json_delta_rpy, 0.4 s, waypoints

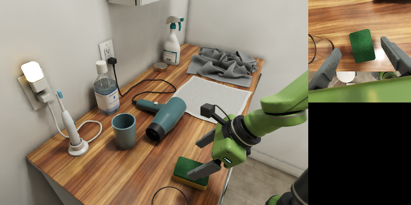R 364 250 90, 49 9 -87, 18 -98 0, 92. Camera 311 550 493, 42 -67 -61, -85 -53 0

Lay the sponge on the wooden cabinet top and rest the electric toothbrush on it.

{"arm": {"position": {"x": 2.2, "y": -0.8, "z": -9.9}, "rotation": {"roll": 0.0, "pitch": -0.4, "yaw": -0.2}}}
